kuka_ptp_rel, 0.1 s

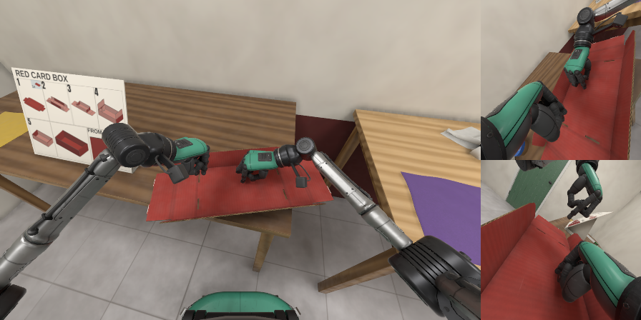R joints 34 26 -36 85 90 -65 -68, 479 -12 813, 2 39 -92, 5 92 39, 0, tips 21 44 80, 17 48 125, 6 43 75, -10 40 66, -23 39 60. L joints 24 41 -26 129 44 -75 10, 439 104 912, 7 -7 -100, -79 61 -10, 0, tips 21 -44 80, 17 -47 124, 6 -43 74, -10 -40 66, -22 -39 60. Torso joints 256. Base. Head 0 42. Camera 129 0 1307, 66 0 -75, 0 -100 0

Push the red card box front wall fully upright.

L: PTP_REL {A1 -1.53, A2 1.59, A3 0.60, A4 1.34, A5 2.77, A6 1.64, A7 -3.22}
